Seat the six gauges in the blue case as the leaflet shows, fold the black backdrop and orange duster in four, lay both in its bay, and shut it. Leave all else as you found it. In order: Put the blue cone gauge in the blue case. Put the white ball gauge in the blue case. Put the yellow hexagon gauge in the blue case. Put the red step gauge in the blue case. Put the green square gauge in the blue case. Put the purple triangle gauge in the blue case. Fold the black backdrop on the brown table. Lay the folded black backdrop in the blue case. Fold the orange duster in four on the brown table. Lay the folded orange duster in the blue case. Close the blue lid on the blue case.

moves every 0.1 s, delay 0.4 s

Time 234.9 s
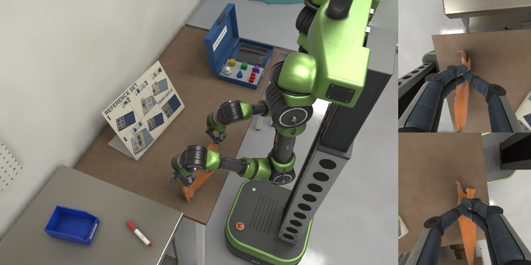C552 R512807480500600500585500448000t500497644i512502645m488502646e596776517 L480807427504600500415503552000t500506646i512496646m488495647e575776423

R468533521 L468533521
R470531519 L470530519
R473527517 L473526518
R477522515 L477521515
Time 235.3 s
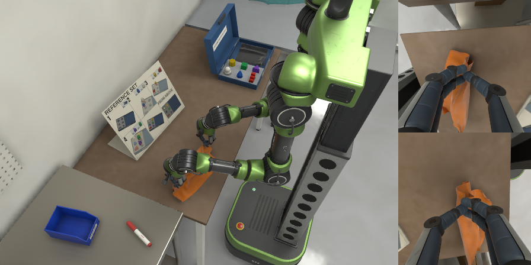C552 R501821487501600500585499448000t500497644i512502645m488502646e592775516 L469821434501600500415501552000t500506646i512496646m488495647e567777422

R481517513 L481517513
R484513511 L484513511t500478488m500518491
R490507507t500508494i500495496m500494495 L490508508t500487492i500508495m500510494
Rt500492500i500510500m500509499 L496503504t500504498i500493499m500494498
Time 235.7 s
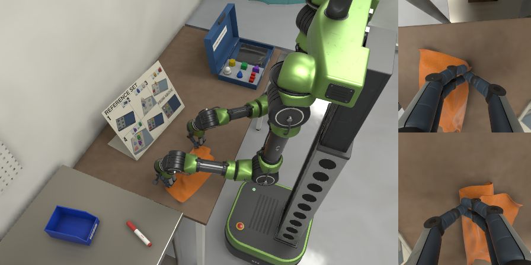C552 R490832494501600500585499448000t500497644i512502645m488502646e585774515 L458832440501600500415501552000t500506646i512496646m488495647e558777423

R500500502t500481501i500520501m500515500 Lt500514499i500488499m500485499
Rt500479503i500518502m500514501 Lt500519501i500481501m500482500
Rt500485502i500514502m500515502 L501499500500500501500m500485501
L501499500t500507501i500491501m500493501
